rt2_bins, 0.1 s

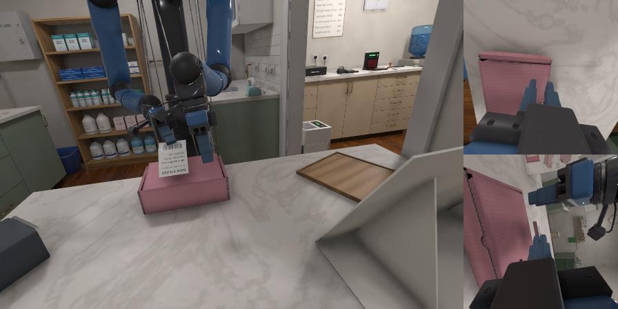R 493 -18 155, 89 32 -32, 34 0 94, 0. L 570 79 129, 15 10 -98, 99 -6 14, 19. Base. Camera 1132 72 378, -91 12 -41, 16 98 -8

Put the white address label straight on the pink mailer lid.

0 128 128 128 128 128 128 255 128 128 128 129 128 129 204 128 128 128
